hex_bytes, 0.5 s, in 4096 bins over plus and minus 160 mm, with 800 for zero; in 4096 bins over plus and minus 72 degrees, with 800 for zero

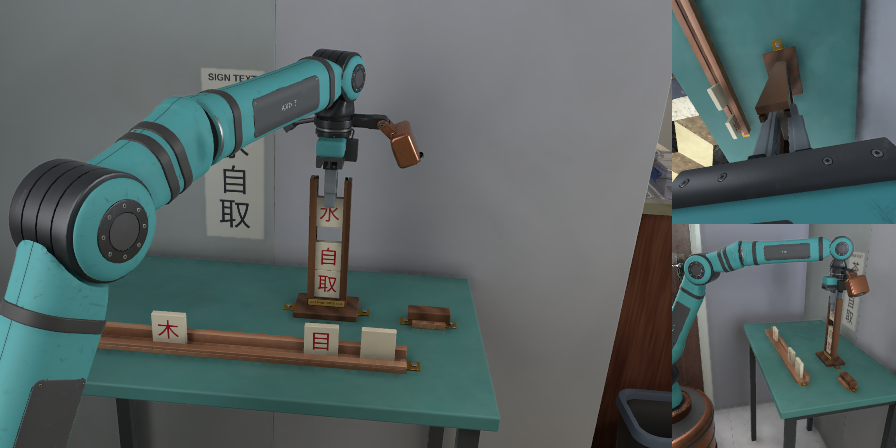R 4 382 1130, -1 100 0, 9 0 100, 11. Camera 612, 1 36 93, 100 -4 0

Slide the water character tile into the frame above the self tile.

7FF8008C6800800800FFF
